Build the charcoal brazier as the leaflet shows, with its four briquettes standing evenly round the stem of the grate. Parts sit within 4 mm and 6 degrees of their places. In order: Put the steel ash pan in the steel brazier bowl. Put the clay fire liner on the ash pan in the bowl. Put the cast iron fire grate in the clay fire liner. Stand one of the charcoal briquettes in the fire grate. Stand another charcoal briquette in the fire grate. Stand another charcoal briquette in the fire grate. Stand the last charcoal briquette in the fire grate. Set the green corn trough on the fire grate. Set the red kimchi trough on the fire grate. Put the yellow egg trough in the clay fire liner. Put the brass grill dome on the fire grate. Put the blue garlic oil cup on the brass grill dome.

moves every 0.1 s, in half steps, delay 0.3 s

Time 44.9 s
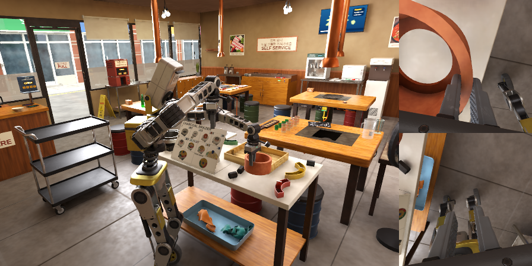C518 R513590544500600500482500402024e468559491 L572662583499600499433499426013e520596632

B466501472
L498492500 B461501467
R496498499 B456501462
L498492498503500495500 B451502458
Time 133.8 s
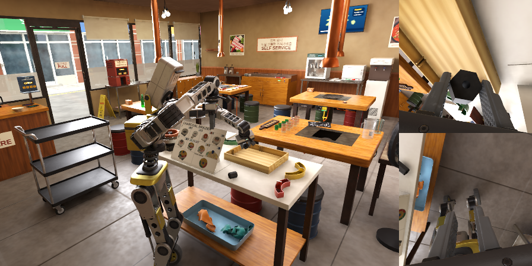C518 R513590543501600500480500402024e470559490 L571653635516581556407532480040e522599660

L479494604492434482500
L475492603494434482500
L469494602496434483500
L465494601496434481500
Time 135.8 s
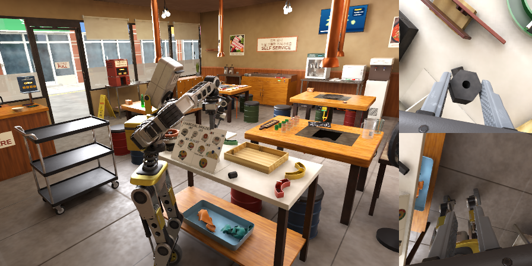C518 R513590543501600500480500402024e469559490 L523647732468593518592535485040e470598717

L428498545510442492500
L420498547510436492500
L414498544510434492500
Re500500500 L413500542512432492500e427484498
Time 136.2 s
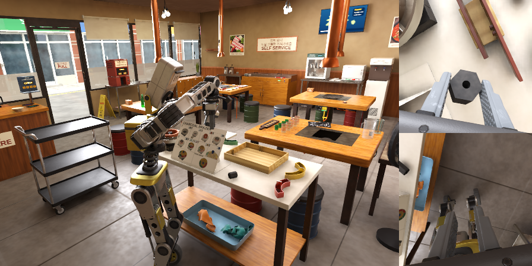C518 R513590543501600500480500402024e469559490 L510647742468594511593529524040e459598719

L412500537512432492500e430468494
L412498536512432492500e429464488
L411498531512432492500
L409498529512432494500
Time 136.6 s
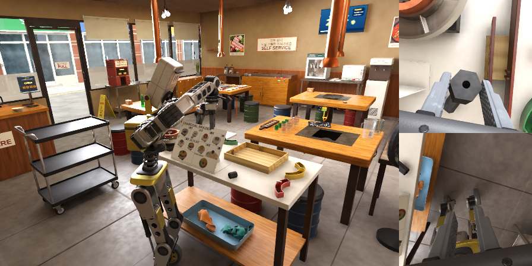C518 R513590543501600500481500402024e469559490 L491647751470595503571520568040e444597720

L410500525512432494500
L410502519512434494500
L417504514512438494500
L424504510509444496500e448506478
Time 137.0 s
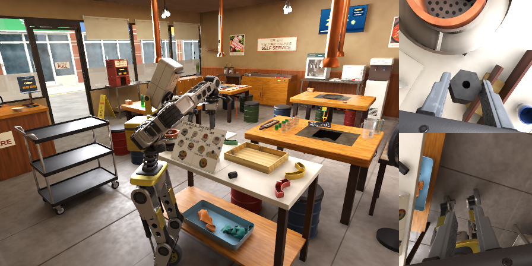C518 R513590543501600500480500402024e469559490 L472646758475597497529510595040e429592717

L437506506507454495500e455510480
L450508505507464497500e467508484
L465510502504474499500
L477508501502482498500
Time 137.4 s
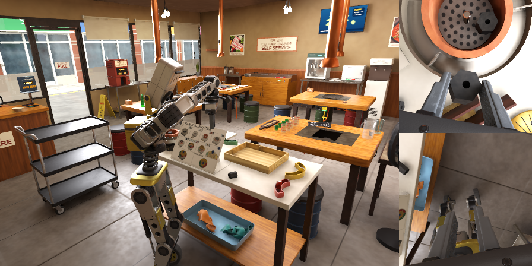C518 R513590543501600500481500402024e469559490 L455647760481598495485503599040e416592712

L490506500
L496502499
hold
hold
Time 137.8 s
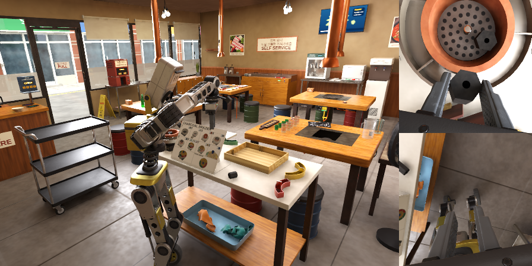C518 R513590543501600500480500402024e469558490 L448649761484598494468500595040e410593709

L486498497498500508500
L471498491494500517500
L449498482489500530500e512464503
L432498476486500542500e520442502
L420500474483500547500e532436505
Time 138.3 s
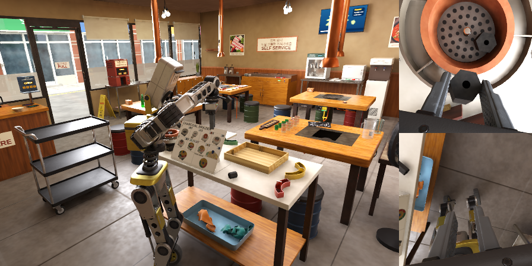C518 R513590543501600500480500402024e469558490 L446649760480598493468500595040e410592709

L418502473483502549500e539442507
L424512475484502546500e547456511
L437524480487500538500e544480514
L464542488493500523500
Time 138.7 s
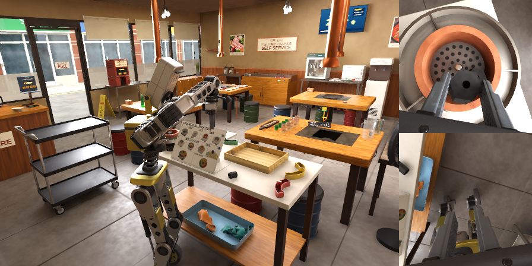C518 R513590543501600500481500402024e469558490 L431649755451586483468500595040e416580710

L489556495
L498560500
L500556500
L502550500
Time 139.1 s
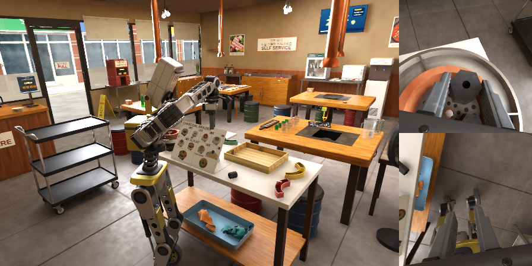C518 R513590543501600500480500402024e469558490 L420654752433571478468500595040e422578712

L502540500
L500528500
L500520500
L500510500
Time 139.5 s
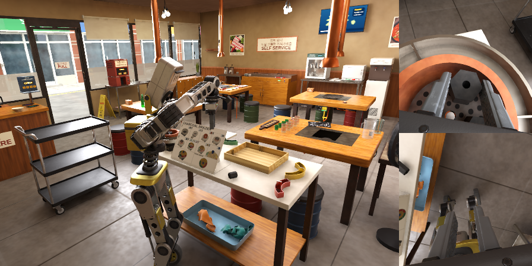C518 R513590543501600500480500402024e469558490 L420667752433571478469500595040e426584715

hold
hold
L500500500500500500510
L500500500500500500506
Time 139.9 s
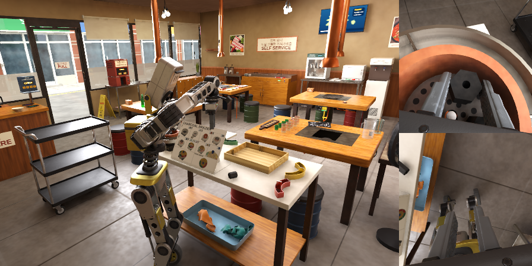C518 R513590543501600500480500402024e469558490 L420671752433571478469500595040e427587716

hold
hold
L500498500
L500486500
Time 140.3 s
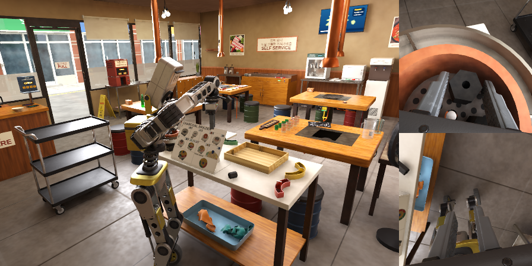C518 R513590543501600500480500402024e469558490 L420671752433571478469500595046e427587716

L500470500
L500444500
R500500502502500500536 L504422501500502500500
R504500511508500502500 L526408502500510498500e482456482
R508504526518500502500 L552404504501522496500e489458483
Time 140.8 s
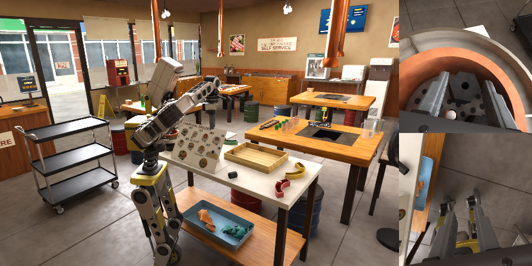C518 R513590543501600500480500402024e469558490 L420668752433571478469500595046e426585715

R513520550532500503500 L579412505501532494500e513448487
R517536569546504506500 L596426501501540494500e527448490
R518550584557508511500 L608438496500544492500
R518556594564514515500 L611444490498546489500e528468494
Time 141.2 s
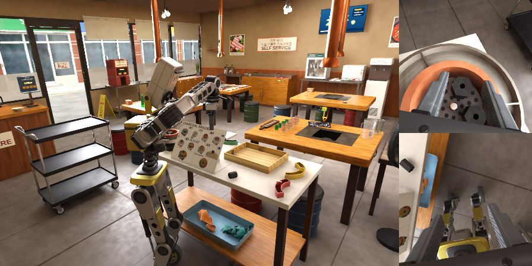C518 R514591547500600509481509402060e471561489 L428647753433573486480500598046e424573711

R517560596568520517500 L612450484498548489500e532466493
R518558592567526519500 L614452476498548491500
R520554584563530522500 L614456468496550491500
R519548578560534526500 L611458463494550488500e530480496
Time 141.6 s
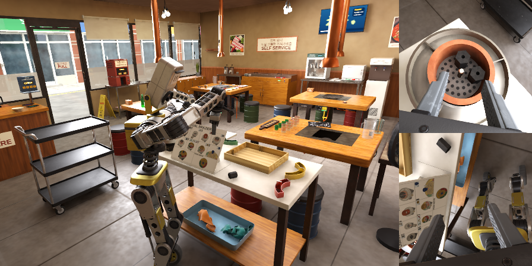C518 R517602565494587549471546416060e476575485 L450634751437577508513500599046e430565709

R523544571555538527500 L608460457494552488500e530478494
R525544563554542526500 L606460448494552490500e529486498
R528548558549544529500 L604462439492552490500e532480493
R529550552546548531500 L601464435492554492500e534482493
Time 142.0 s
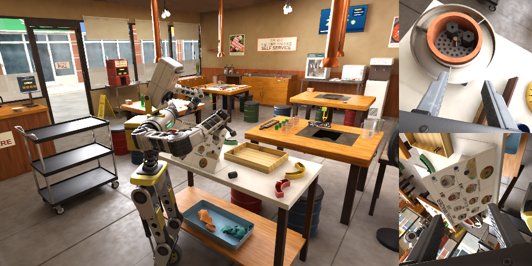C518 R521612581496560580449567447060e478589483 L472625745448581525544500590046e434562709

R531554544542550532500 L594464427492556492500e533494499
R530558538537552535500 L590464420489556493500e532484493
R530564531533554536500 L585464413487556493500e535480489
R529570525529554535500 L580466407487556495500e538490494
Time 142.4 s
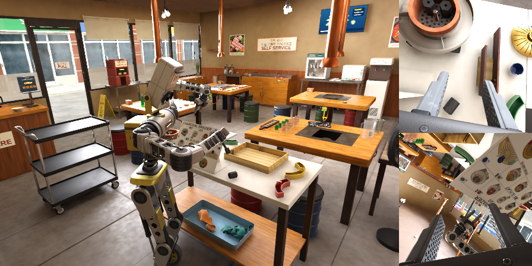C518 R527621594515529595425565492060e478605482 L494617733466586539575500566046e442558708

R529578519525556536500e533522544 L573468402486558497500e538496496
R523586515520558539500e533536553 L566468396486558497500
R519592508514558540500 L558466390486560499500
R513598505508558539500 L548466386485560501500
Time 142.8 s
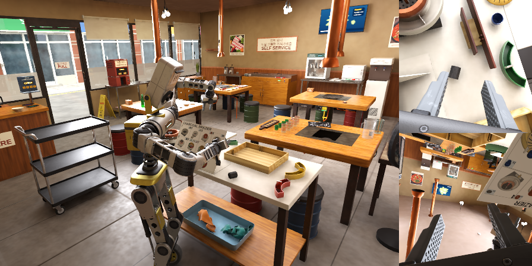C518 R535637601550513586417537542060e484613490 L514608712489591541597500524046e451555706

R506598501504556536500 L539468382485562501500
R498594500501550533500 L531468380483564502500
R494582499498542528500 L519468377485564505500
R492568498497534524500 L512468376486564507500e537480471
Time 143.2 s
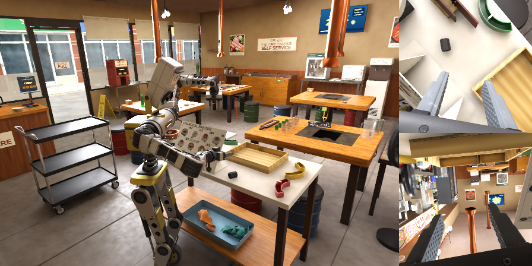C518 R538654603574521564433512573060e488621500 L525601691504594535599501486046e458553704

R494550499496522516500 L500470375488566510500
R496532499498512508500 L491470377488566510500
R498516500499506504500 L480470379487566511500
L469472382489566512500e540492470
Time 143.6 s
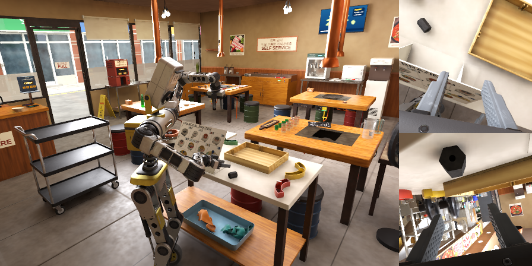C518 R537672603584539538458501591060e489632512 L529595665514597521581501442046e465548698

R500500500 L461474391491566512500e545498471
L455476400495566515500e548498470
L450480411497562514500e538494466
L452484423497554512500e526492465
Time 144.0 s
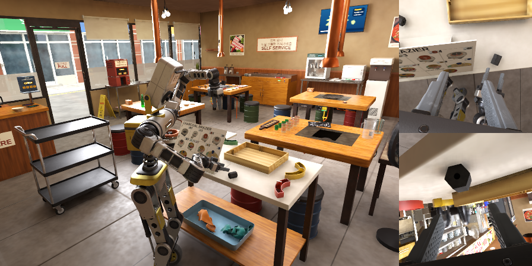C518 R537676603584542533464500593060e488635515 L524588636512599505538500408046e475544689

L457490443498542510500e525496473
L466494460498532508500e527502481
L477502474499522506500e521504488
L486506482499514504500
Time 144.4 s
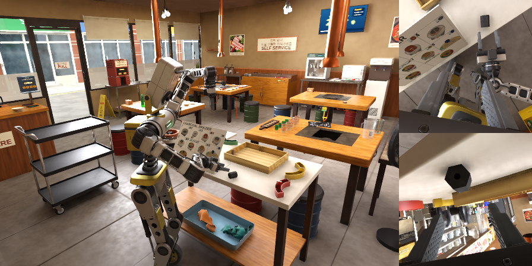C518 R537676603584542533464500593060e488635515 L515584620505600500500500400046e481542683

hold
hold
L500500500500500500500
hold
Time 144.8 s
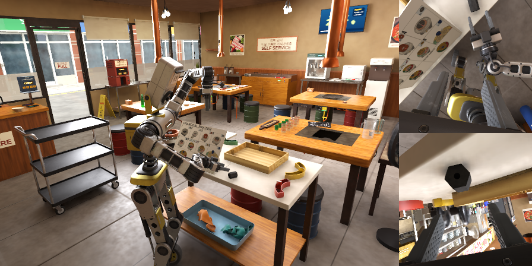C518 R537676603584542533464500593060e488635515 L510584613501600500482500402046e485543680

R502502500
R508512502
R516524504
R523540507500498500500
R525550508
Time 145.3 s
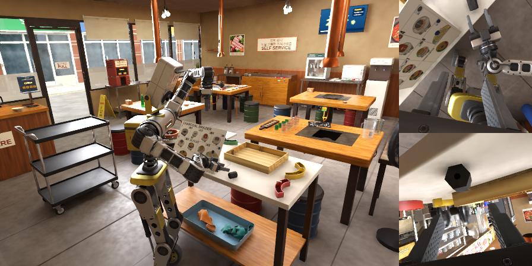C518 R537677603584542533464500593060e488635515 L509584613501600500481500402046e485543680

R523550507
R517542506
R511530505
R508520502
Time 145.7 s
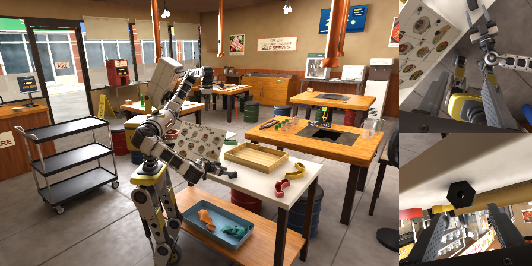C518 R542687604584542534463500593060e487639519 L509584613501600500481500402046e485543680

R504510501
hold
R500500500
R500500500500500500460
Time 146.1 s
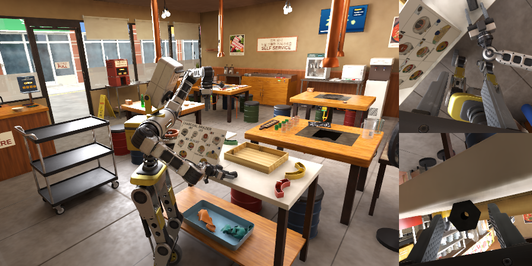C518 R544691605584542534463500593060e486641521 L509584613501600500481500402046e485543680

R500500500500500500460
R500500500500500500460
R500500500500500500490
R500500500500500500490
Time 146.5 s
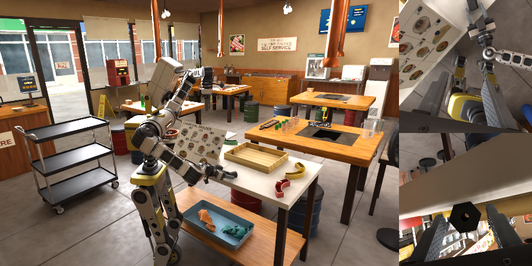C518 R544691605584542534463500593041e486641521 L509584613501600500481500402046e485543680

R500500500500500500490
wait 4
R500486500
R500468498
R499446487500504502500
R497432469499508506500e517458469
R494430437496514509500e514448448
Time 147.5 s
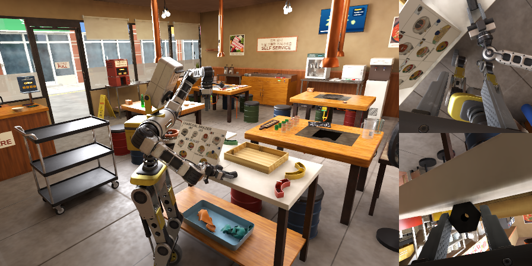C518 R544690605584542534463500593040e486641520 L509584613500600500481500402046e485543680

R488434409495518515500
R481442391494524519500
R479446385495528521500
R475452382495530521500
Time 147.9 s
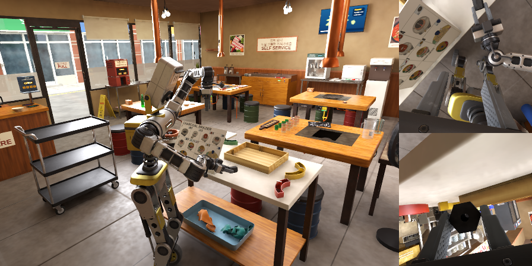C518 R543677598584546528468500595040e489632513 L509584613500600499481500402046e485543680

R474456379497532524500
R472460379498534526500
R468460380498534528500
R466462380502536529500
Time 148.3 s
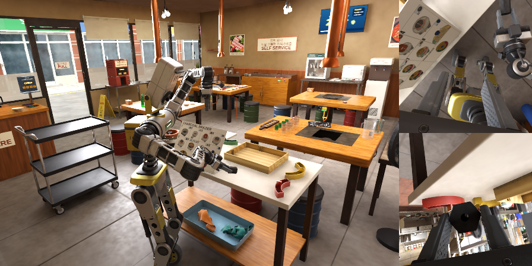C518 R538665571579561509489500599040e484620494 L509584613500600499481500402046e485543680

R466462380503538531500
R468462378505540532500
R468462380507542532500
R470464380511544533500
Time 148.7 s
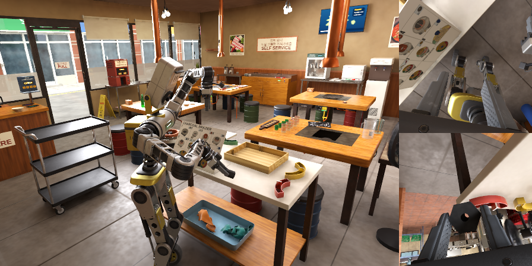C518 R532657549567574493511500599040e477613483 L509584613500600499481500402046e485543680

R474464379515544532500
R478466380518544531500
R482468381518544529500e445474473
R484472382519542527500
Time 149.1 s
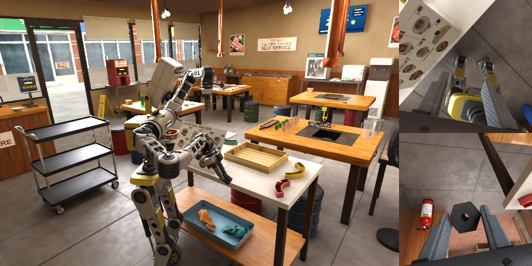C518 R525649524543588481540500592040e464605472 L509584613500600499481500402046e485543680

R486472382519540525500
R488476382522536521500
R490478383523536517500
R487482384521534515500
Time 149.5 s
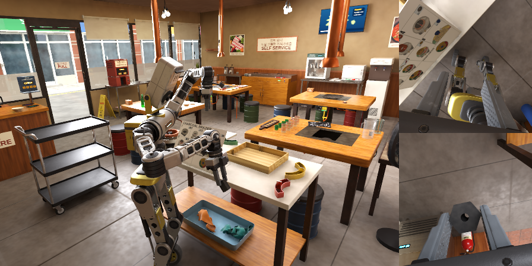C518 R520642495515598486569500572040e450599466 L509584613501600499481500402046e485543680

R489482387519532515500
R489488395518528512500
R488492407516524510500
R490496424511520507500
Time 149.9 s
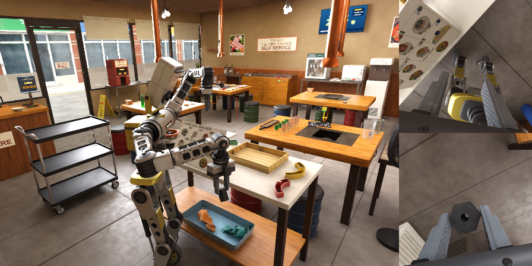C518 R517637470500600501585500552040e448598465 L509584613501600499481500402046e485543680

R493498441507514504500
R494504462503508503500
R497508477503506503500
R498506489
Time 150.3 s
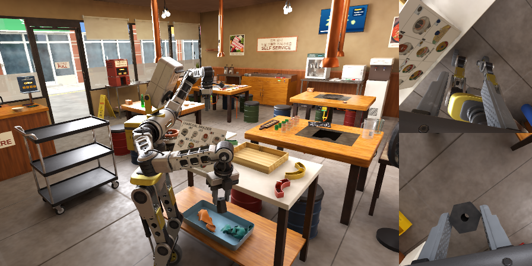C518 R515636452494599514593500537040e452598466 L509584613501600499481500402046e485543680

hold
hold
hold
B500500501
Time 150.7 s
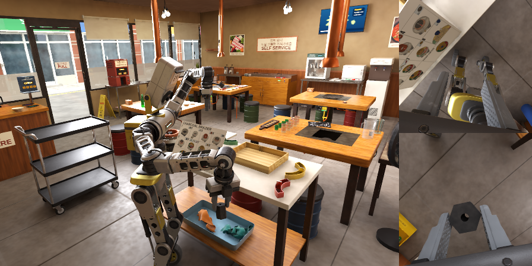C518 R514637447494598517594501534040e453598467 L509584613501600500481500402046e485543680

B500500504
B500500509
B500500514
B500500518
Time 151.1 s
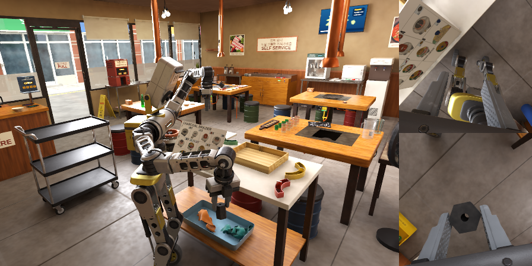C518 R515637448494598516594501534040e454598467 L509584613501600500481500402046e484543680

B500500523
R502500500 B500500527
L500500502 B500500532
B500500536
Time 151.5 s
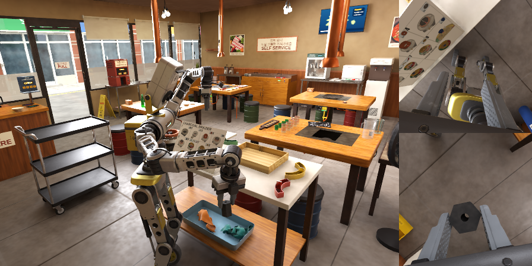C518 R521637451493598516593501538040e458598468 L508584617501600500486500401046e481543682

B500500541
B500500544
R502498502 B500500548
B500500552
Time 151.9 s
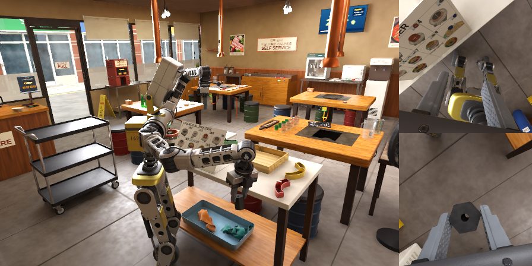C518 R537637464491598515587501548040e474598473 L505584626501600500497500400046e470543688

B500500557
R500500500 B500500560
B500500563
B500500566
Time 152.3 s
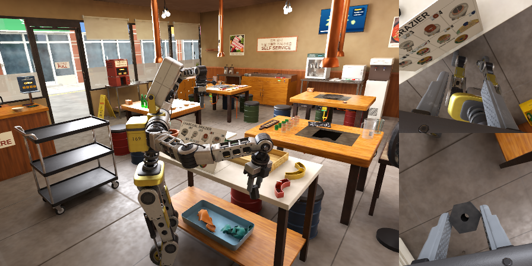C518 R556636483489598513579501561040e492598482 L499584638501600500513500401046e455543694

B500500569
B500500572
B500500575
L498500502 B500500577
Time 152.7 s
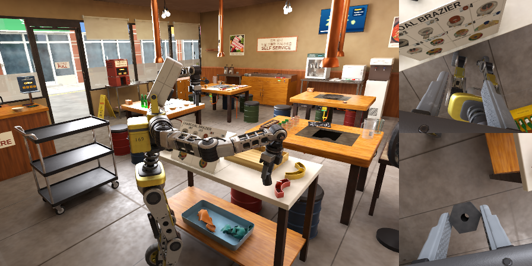C518 R575637510486598511565501576040e512598497 L489584652501600500532500405046e434543698

R500500502 B500500579
R500500502500500498500 B500500581
B500500583
R500498500 B500500585
